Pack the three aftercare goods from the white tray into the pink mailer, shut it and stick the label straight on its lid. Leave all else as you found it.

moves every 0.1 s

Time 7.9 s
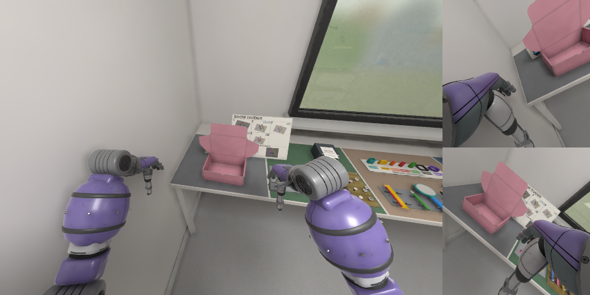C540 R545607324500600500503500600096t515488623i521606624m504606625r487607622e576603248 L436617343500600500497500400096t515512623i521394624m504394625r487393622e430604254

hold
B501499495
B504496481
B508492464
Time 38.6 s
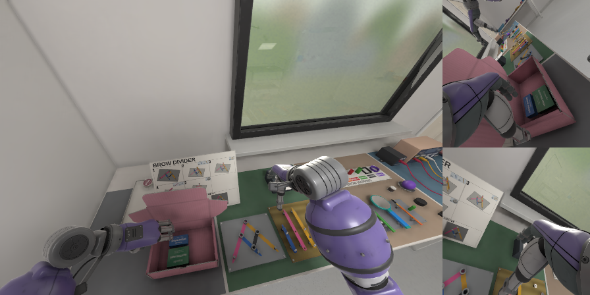C540 R545607324500600500503500600096t515488623i521606624m504606625r487607622e577603248 L449634294500597523406508466074t515497624i521409626m504409625r487409622e415599204

L456500484500482499500t500498500i500501500m500502500e506489466
L456504489499482500500t500498500r500502500e506492476
L457508495498482501500t500494500i500503500m500503500r500504500e506496485
L460510504498482502500t500497500i500504500m500504500
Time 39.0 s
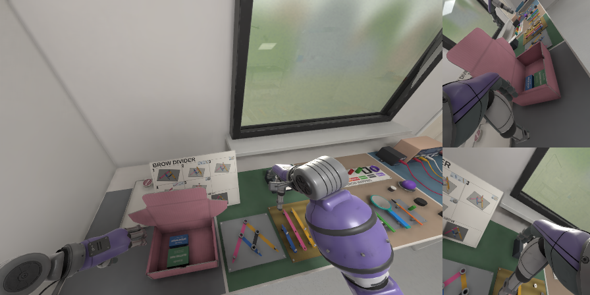C540 R545607323500600500503500600096t515488623i521606624m504606625r487607622e576603248 L427635288495598521421509439068t515494624i521411626m504411625r487412622e417595193

L461512513497482502500t500497500i500504500m500505500r500503500
L466513525496483502500t500499500i500500499m500501500r500502500
L471512535496484502500t500493500i500502500m500501500
L477510543496486502500t500499500i500501500e496514544
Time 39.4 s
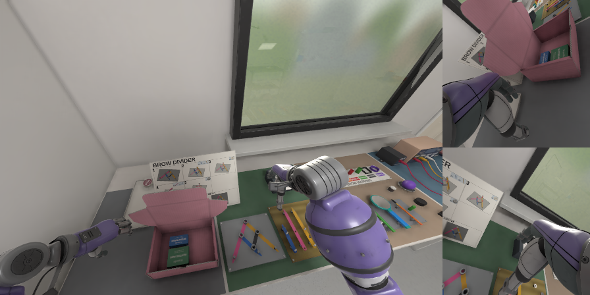C540 R545607324500600500503500600096t515488623i521606624m504606625r487607622e577603248 L412640297488598514439504421060t515490624i521414625m504415625r487415622e416599202

L483507548496487501500i500502500m500501500e497513550
L488505551497488500500i500501500m500501500e498510553
L492503551498490499500e500505552
L495500553498491498500e501502554
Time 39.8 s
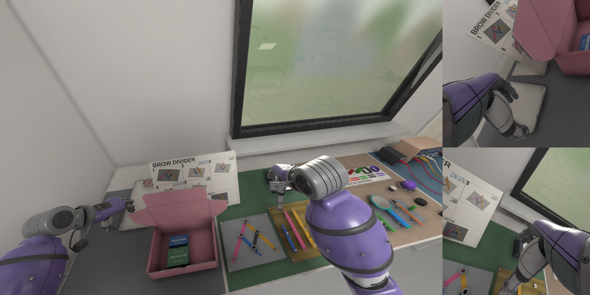C540 R545607324500600500503500600096t515488623i521606624m504606625r487607622e576603248 L406643318487599506454499411059t515490624i521416625m504416625r487416622e415603224

L498499553498491497500e503499554
L499499554499491497500e506496554
L500498553500492497500
L501497552500493496500
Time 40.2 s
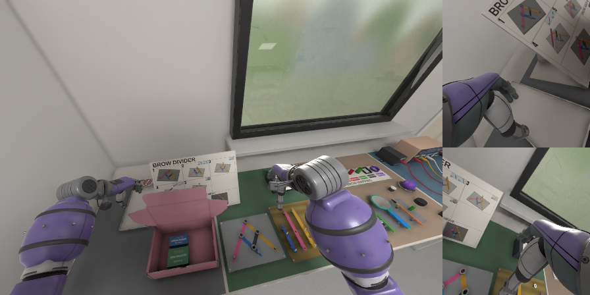C540 R545607324500600500503500600096t515488623i521606624m504606625r487607622e576603248 L405642341491600502466499406059t515490624i521416625m504416625r487416622e417601247

L502497552499492496500
L502497551499492496500
L503498545500493496500
L503498534501494497500
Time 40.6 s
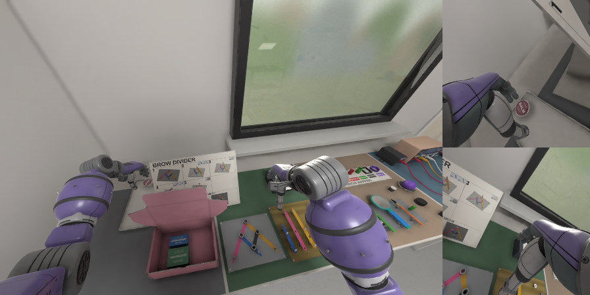C540 R545607323500600500503500600096t515488623i521606624m504606625r487607622e576603248 L406641362498600499477499403059t515490624i521416625m504416625r487416622e420592269

L502499523501496498500
L501499511
L501499504
hold
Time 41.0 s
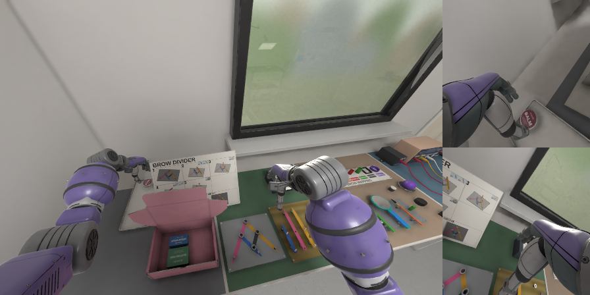C540 R545607323500600500503500600096t515488623i521606624m504606625r487607622e576603248 L406641368500600500480500402059t515490624i521416625m504416625r487416622e422588275

hold
L500507500
L501514500
L501520499
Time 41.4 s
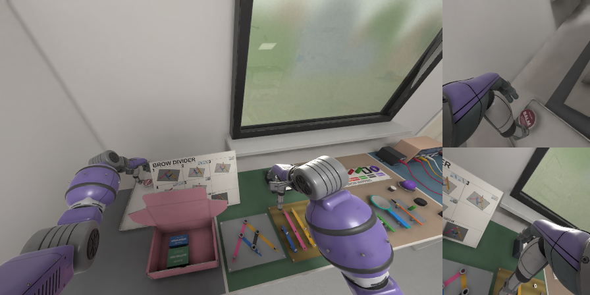C540 R545607323500600500503500600096t515488623i521606624m504606625r487607622e576603248 L407644368500600500480500402059t515490624i521416625m504416625r487416622e422588275

L501523499
L500521498
L500516497
L499510495
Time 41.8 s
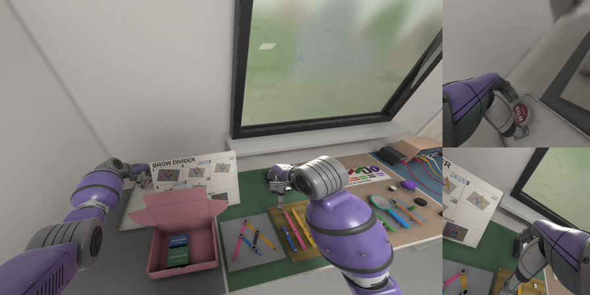C540 R545607323500600500503500600096t515488623i521606624m504606625r487607622e576603248 L407652367500600500480500402059t515490624i521416625m504416625r487416622e423587276

L499505493
L498502492
L498501490
L498502491
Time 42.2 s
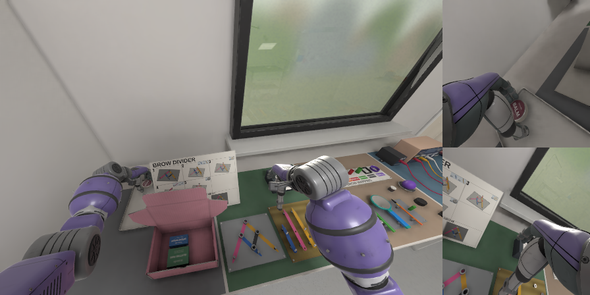C540 R545607323500600500503500600096t515488623i521606624m504606625r487607622e576603248 L406654364499600500480500402059t515490624i521416625m504416625r487416622e423591272

L498503493
L499503495
L499502497
hold
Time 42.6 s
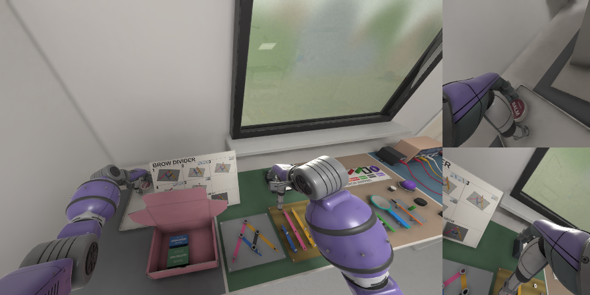C540 R545607323500600500503500600096t515488623i521606624m504606625r487607622e576603248 L406655361500600500480500402059t515490624i521416625m504416625r487416622e422592270

hold
L500500500t500497500i500503500m500503500r500503500
Lt500492500i500508500m500509500r500508500
Lt500499500i500501500m500502500r500506500
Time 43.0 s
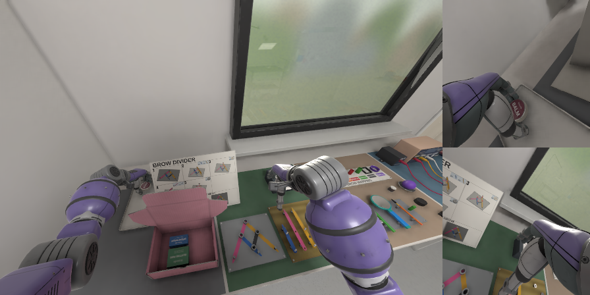C540 R545607323500600500503500600096t515488623i521606624m504606625r487607622e576603248 L406655361500600500480500402053t515487624i521419625m504419626r487419622e422592270

Lt500494500i500503500m500501500r500506500
Lt500499500i500502500m500503500r500502500
Lt500496500i500505500m500505500r500505500
Lt500496500i500505500m500505500
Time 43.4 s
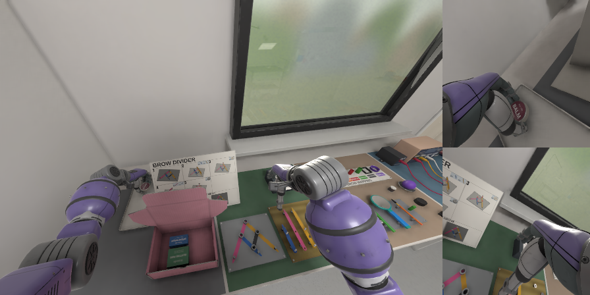C540 R545607323500600500503500600096t515488623i521606624m504606625r487607622e576603248 L406655361500600500480500402046t515483624i521423625m504423626r488424622e422592270

Lt500496500i500505500m500504500
Lt500499500i500501500m500501500r500503500
Lt500494499i500502499m500502499
Lt501490498i500504499m500502499r500502500
Lt501489498i500505499m500503499
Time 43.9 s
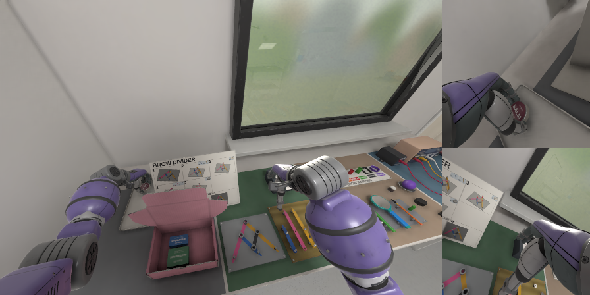C540 R545607323500600500503500600096t515488623i521606624m504606625r487607622e576603248 L406655361500600500480500402041t515481624i521425625m504425625r488429622e422592270

Lt501489498i500507499m500505499r500502500
Li500508499
hold
Lt500490498
hold
L500499499
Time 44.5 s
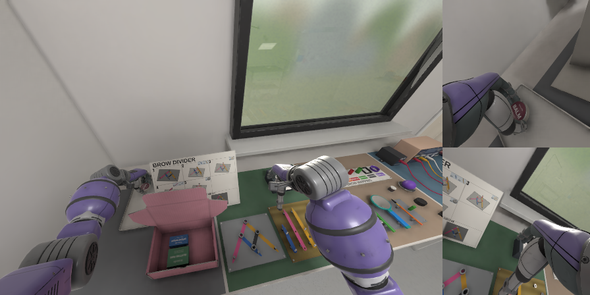C540 R545607323500600500503500600096t515488623i521606624m504606625r487607622e576603248 L406655361500600500480500402040t515481624i521426625m504426625r488431622e422592270

L500495498
L500490495
L500483486500500499500
L501478475
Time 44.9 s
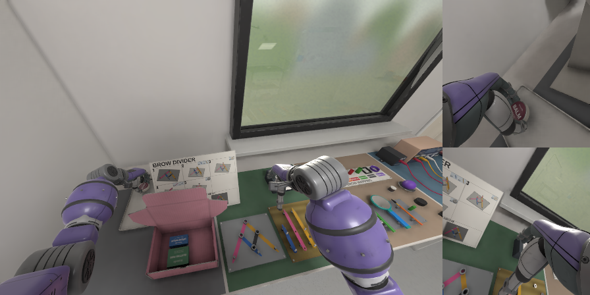C540 R545607323500600500503500600096t515488623i521606624m504606625r487607622e576603248 L406651358500600500480500402040t515481624i521426625m504426625r488431622e421595266

L501477464500500499500e496519461
L502480456500500498500
L503482452
L504483448500501498500
